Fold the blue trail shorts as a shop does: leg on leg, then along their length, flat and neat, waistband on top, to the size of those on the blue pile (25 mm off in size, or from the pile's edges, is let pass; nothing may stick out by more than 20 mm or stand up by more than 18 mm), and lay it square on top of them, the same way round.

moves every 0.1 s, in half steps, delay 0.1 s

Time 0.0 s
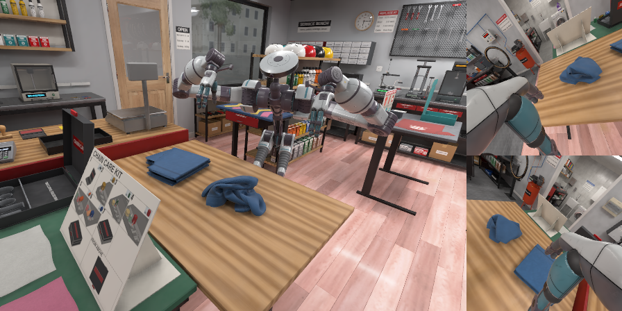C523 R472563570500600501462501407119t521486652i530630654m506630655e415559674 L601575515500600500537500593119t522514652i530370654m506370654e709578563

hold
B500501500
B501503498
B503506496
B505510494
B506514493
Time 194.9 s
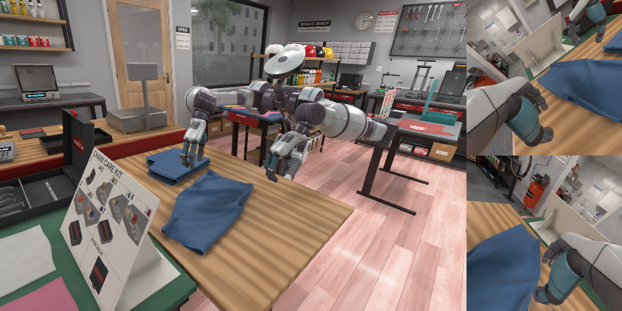C523 R467604472497600498465498406060t521518653i530598655m506598655e454566610 L550602449500600500576500565042t522474653i530411655m506411654e673574508

hold
hold
hold
hold
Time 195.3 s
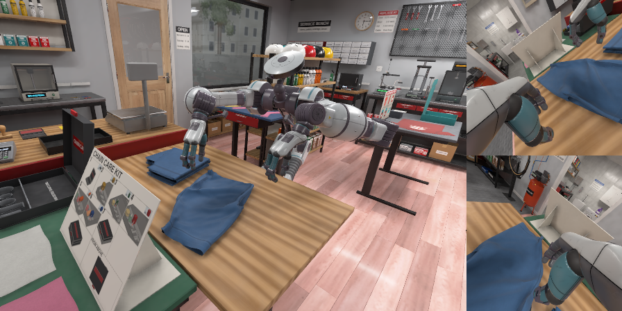C523 R468605472500600500464500407060t521518653i530598655m506598655e454566610 L550602449500600500576500565042t522474653i530411655m506411654e673575508

Rt500498500i500502500m500502500 L494500499t500501500i500499500m500499500
Rt500495500i500505500m500505500 L488500500500498500500t500504500i500496500m500495500
Rt500492500i500508500m500508500 L480502500t500508500i500492500m500492500
R500502500 L471502500500498500500t500510500i500490500m500490500
Ri500504500 L464504501500496500500t500511500i500489500m500489500
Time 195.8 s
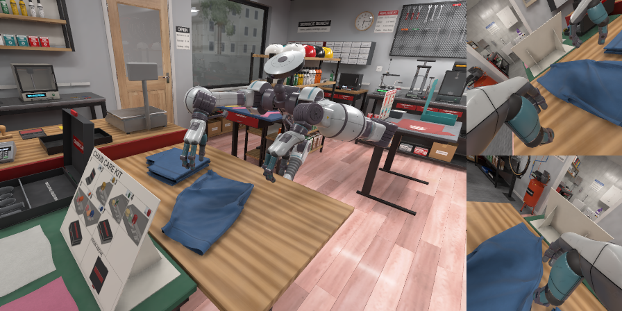C523 R468605472500600500464500407069t521513653i530603655m506603655e454566610 L547603449500600500576500566050t522477653i530406655m506406654e671575507

R500504500 L455506501500494502500t500510500i500490500m500490500
R500506500500500498500 L447508501500494502500
R500508500 L443510501500494500500
R498510498 L441514502500492500500
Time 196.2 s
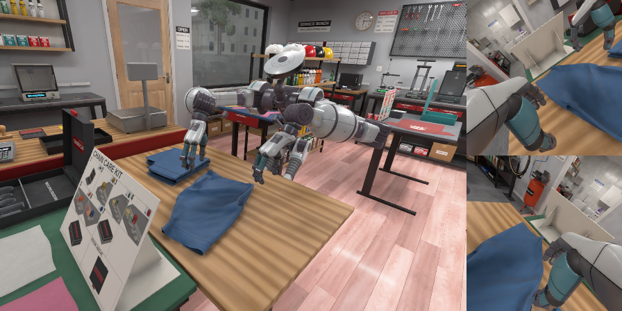C523 R468606472501600500464500407076t521510653i530606655m506606655e454567610 L538604449499600501573500568075t521489653i530394655m506394654e663576505

R500512498500500498500 L441514502500492502500
R500516500 L445518501500492502500
R500518500 L449520502500492502500e456502493
R500520500500500498500 L451522502500492500500
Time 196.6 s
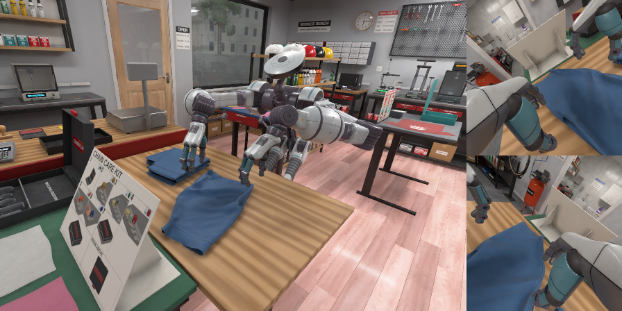C523 R468608472502600499464500407076t521510653i530606655m506606655e454569610 L525607450499600502569500572077t521490653i530393655m506393654e651577502

R500520500 L455522501500492500500
R500522500 L458524503500492502500
R500522500 L463524499498492502500
R502524500500498498500e497508505 L467526501498492502500
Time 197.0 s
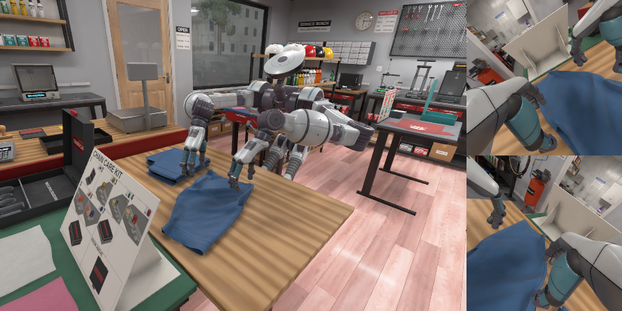C523 R468613472503600499464500407076t521510653i530606655m506606655e453571610 L515612450498600503564499576077t521490653i530393655m506393654e642578501

R500526500 L472528502500492502500
R498526500500500498500 L476528501500494502500
R498526500 L482528500500494502500
R500526500 L486530501500492500500e488506500
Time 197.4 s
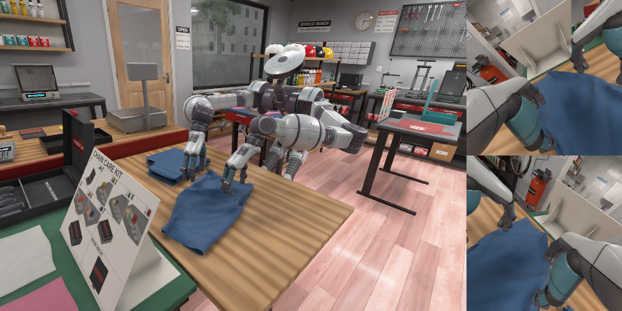C523 R468618472504600499465501406076t521510653i530606655m506606655e453574611 L509617450497600503560500580077t521490653i530393655m506393654e637581501

R502528500498500498500 L490530502500492500500
R500530500 L494530501500494502500
R498532500 L498534498500496502500
R500536500 L500536500
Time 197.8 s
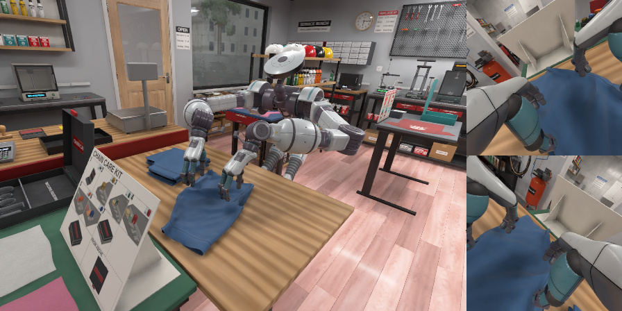C523 R468624472505600498465500406076t521510653i530607655m506606655e453577611 L507624450496600503556500583077t521490653i530393655m506393654e635583501

R502540500 L500536500
R500540500e500514500 L500536500
R500534500 L500532500
R500528500 L500528500e502508502
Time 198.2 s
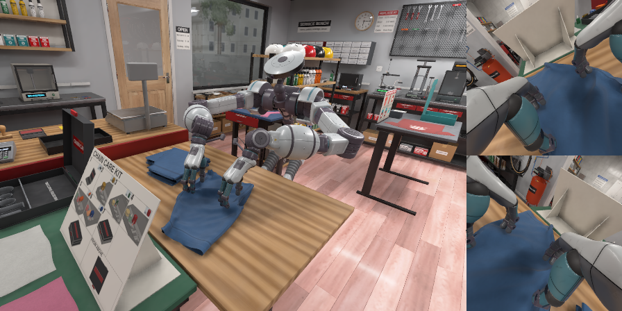C523 R469632472505600498465500406076t521510653i530607655m506606655e453581612 L506632450495600503555500583077t521490653i530393655m506393654e635587502

R500524500 L500522500e500502500
R500516500 L500516500
R500512500 L500510500
hold
